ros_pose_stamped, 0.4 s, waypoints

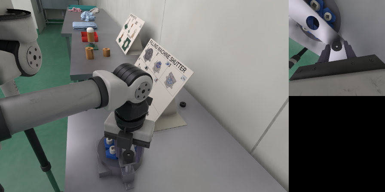R 520 -223 118, 0 0 -100, 88 -47 0, 44. Base. Camera 462 -500 503, 25 79 -56, 97 -24 8
pose: {position: {x: 0.5202, y: -0.2227, z: 0.1177}, orientation: {x: -0.858, y: -0.514, z: -0.001, w: 0.001}}
gripper: {position: 0.0436}
base: {forward: 0.0000, left: 0.0000, turn_left: 0.000}

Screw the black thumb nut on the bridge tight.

pose: {position: {x: 0.5204, y: -0.2227, z: 0.1172}, orientation: {x: -0.752, y: -0.659, z: -0.001, w: 0.001}}
base: {forward: -0.0001, left: 0.0001, turn_left: 0.000}
